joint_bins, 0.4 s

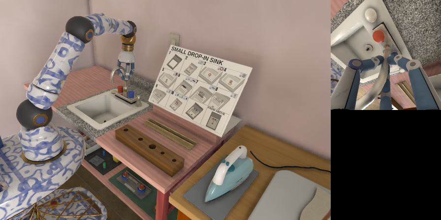R joints 6 33 23 73 -10 81 80, 558 87 860, -10 2 -99, 45 -89 -7, 7, tips 0 -13 146, 10 5 145, -9 5 146. Torso joints 329. Base. Camera -183 -779 1340, 68 53 -51, 65 -76 6

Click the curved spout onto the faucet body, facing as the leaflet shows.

128 129 127 135 128 120 128 27 128 128 128 128 128 128 128 128 128 128 128 128 128
